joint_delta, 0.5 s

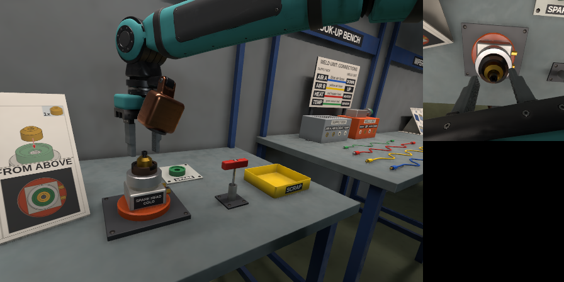R joints -47 0 99 0 81 -167, 472 433 161, 0 -1 -100, 55 -83 0, 50. Camera -12 402 306, 94 -25 -24, -24 -97 7

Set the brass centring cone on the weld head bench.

R500502520500478500500
